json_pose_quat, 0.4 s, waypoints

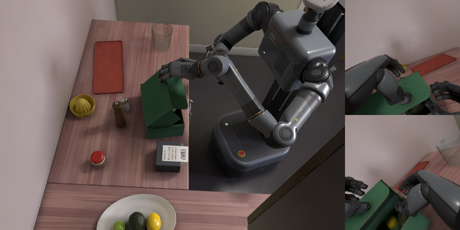R 593 -72 138, 89 39 -23, 40 -92 0, 32, tips 17 24 124, 26 74 124, 6 72 124, -14 68 121. L 629 -14 214, 20 -40 -89, -93 21 -30, 57, tips 17 -10 123, 27 -83 125, 6 -83 125, -16 -83 121. Base. Camera 925 726 1135, -22 -50 -84, -95 32 5
{"right": {"position": [0.593, -0.072, 0.138], "rotation": [0.127, -0.768, -0.159, -0.607], "gripper": 0.032, "thumb": [0.017, 0.024, 0.124], "index": [0.026, 0.074, 0.124], "middle": [0.006, 0.072, 0.124], "ring": [-0.014, 0.068, 0.121]}, "left": {"position": [0.629, -0.014, 0.214], "rotation": [0.042, 0.587, -0.776, 0.226], "gripper": 0.057, "thumb": [0.017, -0.010, 0.123], "index": [0.027, -0.083, 0.125], "middle": [0.006, -0.083, 0.125], "ring": [-0.016, -0.083, 0.121]}, "base": [0.000, 0.000, 0.000]}

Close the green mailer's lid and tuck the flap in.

{"right": {"position": [0.589, -0.103, 0.131], "rotation": [0.174, -0.757, -0.222, -0.589], "gripper": 0.030, "index": [0.026, 0.070, 0.124], "middle": [0.006, 0.071, 0.124], "ring": [-0.015, 0.070, 0.121]}, "left": {"position": [0.629, -0.014, 0.213], "rotation": [0.038, 0.586, -0.777, 0.225]}}
